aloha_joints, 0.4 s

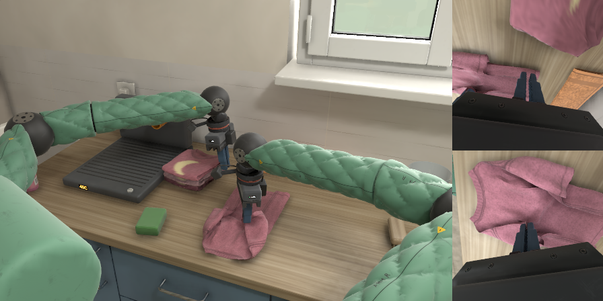R joints 108 32 -103 106 -76 80 -50, 736 -35 51, 0 5 -100, 86 51 2, 3. L joints 104 31 -97 82 -74 85 140, 900 103 97, 0 -14 -99, 100 0 0, 7. Torso joints 513. Camera -114 -372 744, 80 37 -47, 41 -91 -2
[1.811, 0.544, -1.700, 1.428, -1.288, 1.485, 2.440, 0.06, 1.887, 0.565, -1.805, 1.845, -1.321, 1.392, -0.880, 0.03, 0.513]

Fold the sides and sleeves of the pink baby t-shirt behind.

[1.811, 0.544, -1.700, 1.428, -1.288, 1.485, 2.440, 0.08, 1.886, 0.560, -1.801, 1.852, -1.327, 1.394, -0.910, 0.00, 0.513]
